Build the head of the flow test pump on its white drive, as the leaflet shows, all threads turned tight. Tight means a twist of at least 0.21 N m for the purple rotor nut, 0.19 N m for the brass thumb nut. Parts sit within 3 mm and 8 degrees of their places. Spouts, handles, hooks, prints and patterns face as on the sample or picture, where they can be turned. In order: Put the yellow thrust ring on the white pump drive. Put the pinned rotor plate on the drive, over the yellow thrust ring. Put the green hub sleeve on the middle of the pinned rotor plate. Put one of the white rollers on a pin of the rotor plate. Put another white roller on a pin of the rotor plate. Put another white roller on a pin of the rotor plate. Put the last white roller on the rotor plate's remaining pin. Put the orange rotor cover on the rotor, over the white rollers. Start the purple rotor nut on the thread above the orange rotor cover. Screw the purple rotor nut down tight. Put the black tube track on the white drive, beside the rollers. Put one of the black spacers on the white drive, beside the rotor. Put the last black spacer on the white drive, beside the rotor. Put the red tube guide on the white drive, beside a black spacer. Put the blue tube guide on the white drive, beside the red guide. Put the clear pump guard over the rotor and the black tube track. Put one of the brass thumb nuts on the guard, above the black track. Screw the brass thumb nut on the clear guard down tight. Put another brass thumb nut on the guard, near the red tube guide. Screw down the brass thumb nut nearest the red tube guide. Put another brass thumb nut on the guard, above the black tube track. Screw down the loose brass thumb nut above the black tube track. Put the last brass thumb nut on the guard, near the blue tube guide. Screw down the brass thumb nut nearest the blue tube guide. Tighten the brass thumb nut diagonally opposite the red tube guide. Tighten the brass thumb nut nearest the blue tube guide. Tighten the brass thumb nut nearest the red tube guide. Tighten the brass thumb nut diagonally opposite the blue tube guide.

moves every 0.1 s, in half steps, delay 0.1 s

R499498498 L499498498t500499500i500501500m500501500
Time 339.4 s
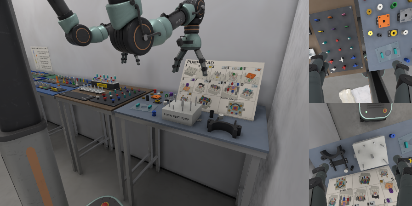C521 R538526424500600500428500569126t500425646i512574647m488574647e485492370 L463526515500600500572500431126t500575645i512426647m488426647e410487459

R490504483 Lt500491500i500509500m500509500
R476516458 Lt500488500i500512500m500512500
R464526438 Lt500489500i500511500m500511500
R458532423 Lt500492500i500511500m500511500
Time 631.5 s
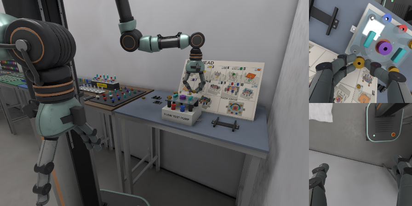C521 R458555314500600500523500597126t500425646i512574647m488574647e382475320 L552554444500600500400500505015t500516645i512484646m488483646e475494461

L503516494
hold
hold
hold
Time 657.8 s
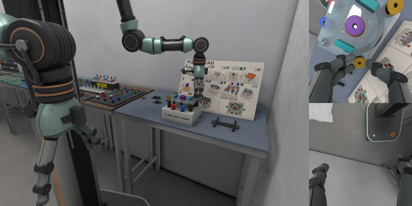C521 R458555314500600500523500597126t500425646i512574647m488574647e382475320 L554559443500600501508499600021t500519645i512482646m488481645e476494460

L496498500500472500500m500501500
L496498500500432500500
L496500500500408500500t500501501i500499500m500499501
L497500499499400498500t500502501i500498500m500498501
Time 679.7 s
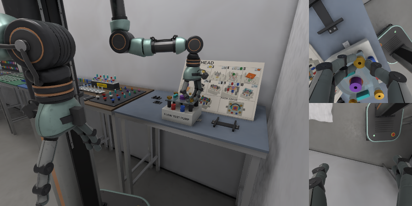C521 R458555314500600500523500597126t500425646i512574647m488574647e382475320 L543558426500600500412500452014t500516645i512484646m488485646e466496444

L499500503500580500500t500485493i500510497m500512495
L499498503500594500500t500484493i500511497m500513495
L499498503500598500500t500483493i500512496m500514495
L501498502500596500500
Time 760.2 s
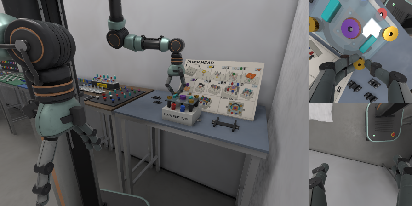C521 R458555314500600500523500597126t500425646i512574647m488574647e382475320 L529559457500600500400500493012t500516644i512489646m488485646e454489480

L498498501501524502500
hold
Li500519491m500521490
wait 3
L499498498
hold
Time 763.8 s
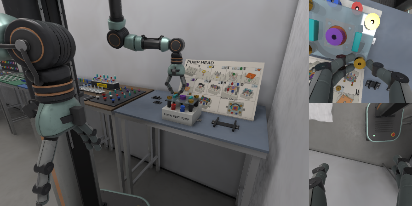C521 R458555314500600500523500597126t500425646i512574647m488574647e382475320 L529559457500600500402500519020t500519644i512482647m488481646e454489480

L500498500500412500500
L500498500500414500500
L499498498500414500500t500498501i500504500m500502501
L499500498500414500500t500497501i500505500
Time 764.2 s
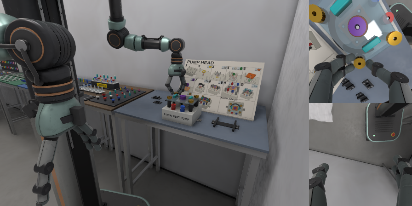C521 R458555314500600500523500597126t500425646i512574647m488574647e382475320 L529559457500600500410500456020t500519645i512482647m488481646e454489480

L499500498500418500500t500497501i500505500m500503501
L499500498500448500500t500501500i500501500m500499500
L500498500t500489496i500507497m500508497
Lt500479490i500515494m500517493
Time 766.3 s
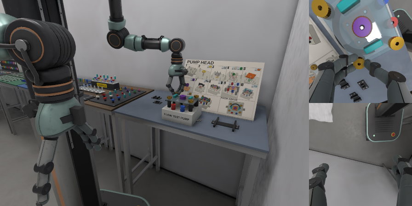C521 R458555314500600500523500597126t500425646i512574647m488574647e382475320 L529559457500600500407500462012t500515644i512487646m488485646e454490479

hold
hold
L500498500t500480490i500516493m500516493
Lt500493497i500506498m500506498
L500498500500500500500t500501500i500499500m500499500
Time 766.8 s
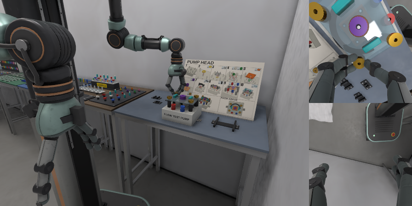C521 R458555314500600500523500597126t500425646i512574647m488574647e382475320 L529559457500600500406500466013t500515644i512486646m488485646e454489480

Lt500502500i500498500m500498500
L500496500500500500500t500502500i500497500m500497500
L498490501t500503500i500496500m500496500
L497482499t500505500i500494500m500495500
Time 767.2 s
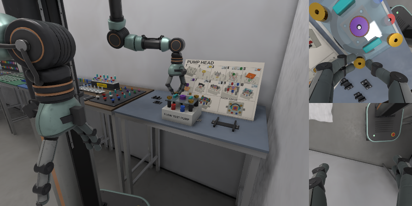C521 R458555314500600500523500597126t500425646i512574647m488574647e382475320 L529558457500600500406500466020t500519645i512483646m488481646e454489480

L497478499
L498484501m500498500
hold
hold
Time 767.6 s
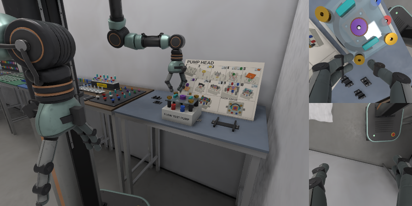C521 R458555314500600500523500597126t500425646i512574647m488574647e382475320 L529555457500600500406500466028t500523645i512478647m488477646e454489482

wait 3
L502498499
hold
L500500500
hold
hold
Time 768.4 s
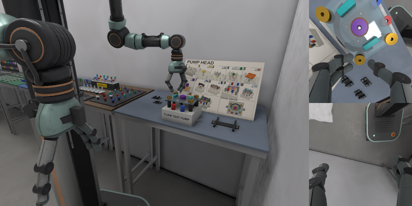C521 R458555314500600500523500597126t500425646i512574647m488574647e382475320 L529555457500600500406500466028t500523645i512478647m488477646e454489481

L497482499
L491466496t500505500i500495500m500495500
L469454483t500511500i500489500m500489500
L448448470
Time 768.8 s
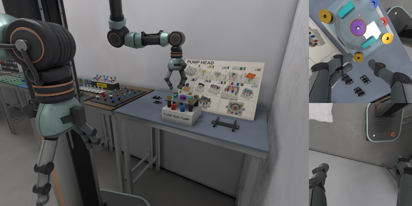C521 R459555314500600500523500597126t500425646i512574647m488574647e382475320 L526549455500600500406500466038t500528645i512473647m488473646e452488483

L436442461m500494500
L432440458
L435442459
L439444462
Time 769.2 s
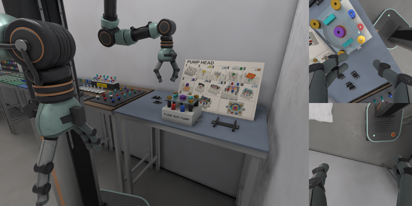C521 R458555314500600500523500597126t500425646i512574647m488574647e382475320 L512537447500600500406500466050t500534645i512467647m488467646e440488476

L447454468
L460466475
L479480487
hold
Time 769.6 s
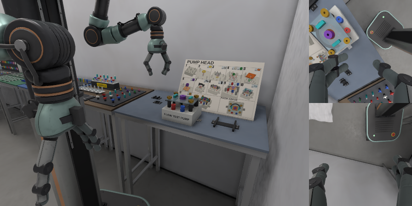C521 R458555314500600500523500597126t500425646i512574647m488574647e382475320 L503529441500600500406500466050t500534645i512467647m488467646e430488463

hold
hold
hold
hold
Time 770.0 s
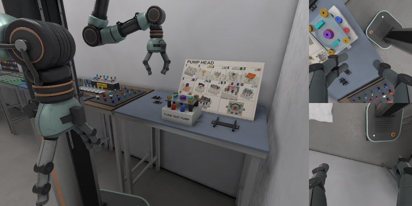C521 R458555314500600500523500597126t500425646i512574647m488574647e382475320 L504529441500600500406500466050t500534645i512467647m488467646e430488463

hold
hold
hold
hold
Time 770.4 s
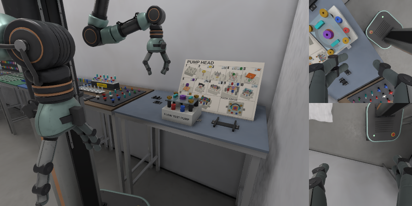C521 R458555314500600500523500597126t500425646i512574647m488574647e382475320 L504529441500600500406500466050t500534645i512467647m488467646e430488463

hold
hold
hold
hold
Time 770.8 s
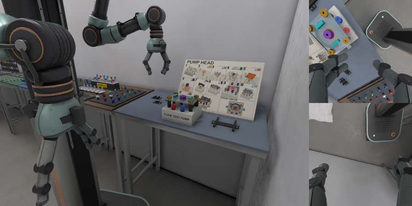C521 R458555314500600500523500597126t500425646i512574647m488574647e382475320 L504529441500600500406500466050t500534645i512467647m488467646e430488463

hold
hold
hold
hold
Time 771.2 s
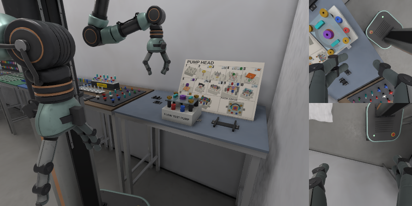C521 R458555314500600500523500597126t500425646i512574647m488574647e382475320 L504529441500600500406500466050t500534645i512467647m488467646e430488463

done
